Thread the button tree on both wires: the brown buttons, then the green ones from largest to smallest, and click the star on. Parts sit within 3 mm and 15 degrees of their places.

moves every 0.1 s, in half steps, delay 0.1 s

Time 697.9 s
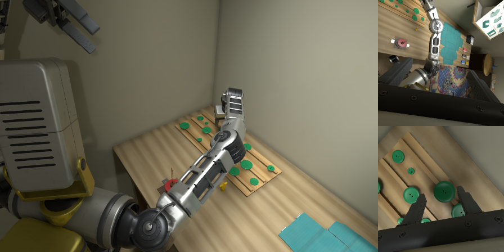C540 R540675463496593537600500509062e526621372 L450545372568571480541441431110e376568378

hold
R500500500500500500500
hold
hold
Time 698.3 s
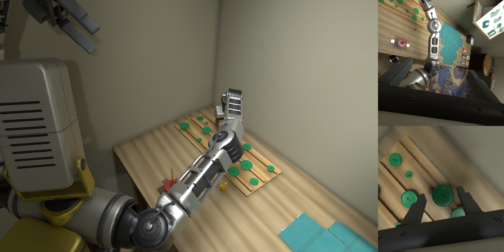C540 R541676464497593537600500508062e526622373 L450545372568570480541441431110e376568378

R500518500
R500536500
R502538499
R502524499
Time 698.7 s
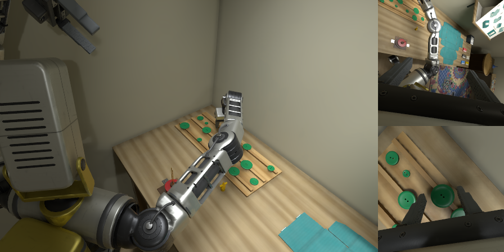C540 R541680464497593537600500509062e526624373 L450545372568570480541441431110e376568378

R499512498
R500504500
hold
hold
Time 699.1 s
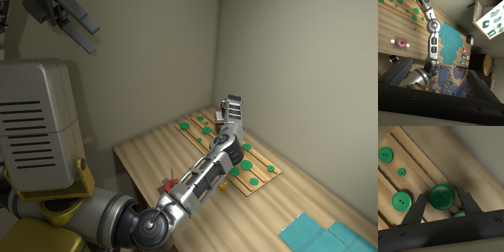C540 R541683463497593537600500509062e526625373 L450545372568570480541441431110e376568378

R498500501500500500485
hold
R500500500
hold
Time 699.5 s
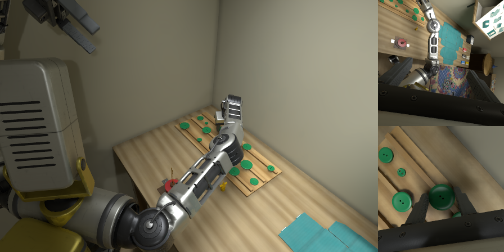C540 R541683464497593537600500509052e526625373 L450545372568570480541441431110e376568378

R500496500500500500495
R499476498500498500500
R493452492500492500500
R479438471500474500500
R463440447500454500500
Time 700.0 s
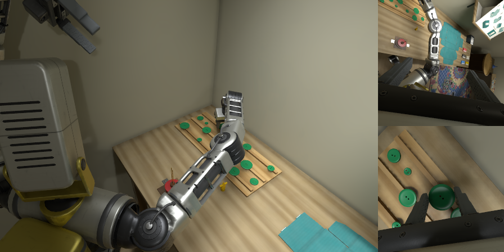C540 R540676462495593537599500513051e527623372 L450545372568570480541441431110e376568378

R449450428498436501500
R443462420498426501500e540476440
R444470422499420503500e531486450
R446474425498420501500
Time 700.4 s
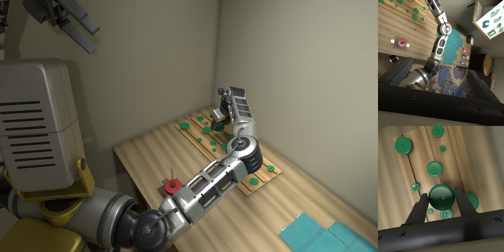C540 R529666447479593531582499558051e536615359 L450545372568570480541441431110e376568378

R450476429498420501500
R451476431498418501500
R452478433498418501500
R455478433500420500500
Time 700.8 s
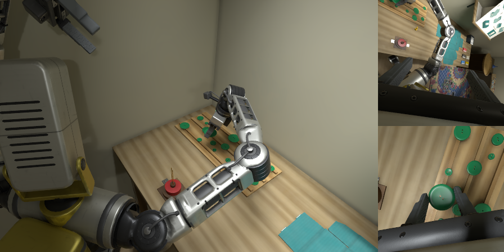C540 R518661432465593513535500594051e540615353 L450545372568570480541441431110e376568378

R458478434498420501500e499492494
R459478436498420501500e496488500
R457478437498420501500e494488501
R458476434498420501500
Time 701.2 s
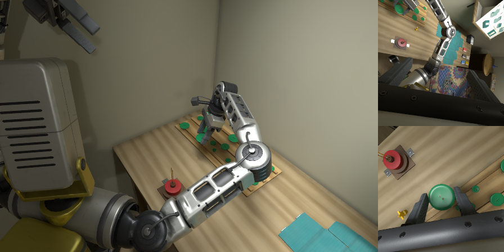C540 R509656418464593492476500597051e540613352 L450545372568571480541441431110e376568378

R458476434498422501500
R457476433500422500500
R455478429500420500500
R455480425500422500500e495486499
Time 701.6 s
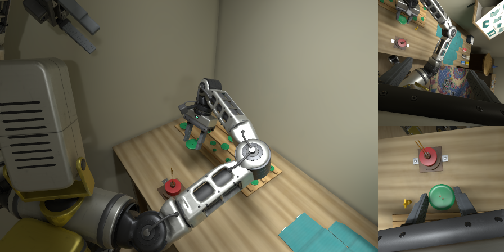C540 R500651403475593473426500567051e539612352 L450545372568570480541441431110e376568378

R452486424498428501500e495484496
R452494424498434501500e496488498
R457504433498446501500
R464510445498462501500
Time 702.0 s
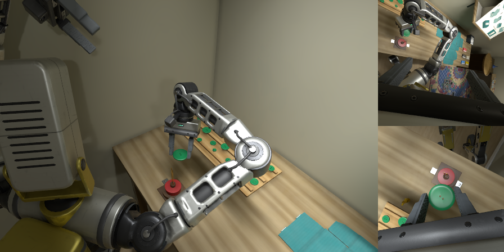C540 R490649387492593464402500521051e538609351 L450545372568571480541441431110e376568378

R471510457498478501500
R478506469500488500500
R488504484
hold
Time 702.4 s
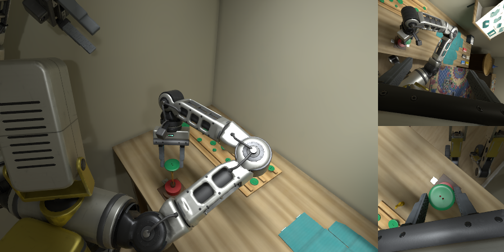C540 R484650378499593463400500505051e538609351 L450545372568570480541441431110e376568378

hold
hold
R500506500
R500514500500502500500
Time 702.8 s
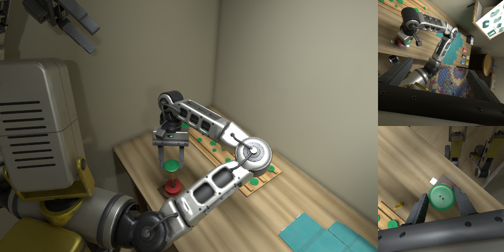C540 R484651378498593463400500505051e538609351 L450545372568570480541441431110e376568378

R500516500
R500516500
R500518500
R500520500e502502499
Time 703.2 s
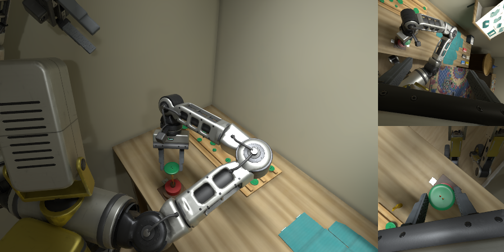C540 R484654378498593463400500506051e539610351 L450545372568570480541441431110e376568378

R500530500e503506501
R500542500e504514502
R500548500e505520504
R500548500e505520504
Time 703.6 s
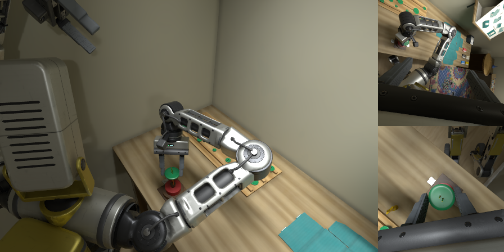C540 R484662378498593463400500506051e540612351 L450545372568570480541441431110e376568378

R500548500e505520504
R500546500e503518505
R500534500
R500520500
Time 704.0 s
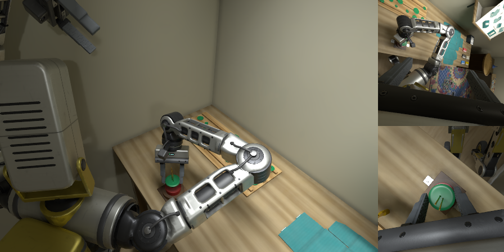C540 R484672378498593463400500506051e540616352 L450545372568571480541441431110e376568378

R500510500
hold
hold
hold
R500500500500500500511
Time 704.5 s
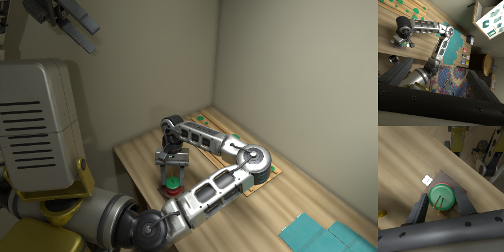C540 R484674378498593463400500506051e541618352 L450545372568570480541441431110e376568378

hold
hold
hold
R500480500
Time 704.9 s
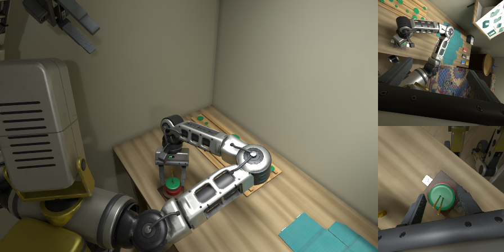C540 R484674378498593463400500506062e541618352 L450545372568570480541441431110e376568378

R500448500
R498420501
R498402501e488456491
R511404512500504500500e490460490
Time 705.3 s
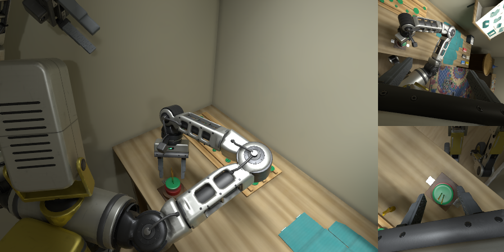C540 R484661378498593463400500506062e540614352 L450545372568570480541441431110e376568378

R533424534504512500500e495472487
R553456557509522500500e499476482
R567488572514532497500e502488483
R573512580518540495500e507504489
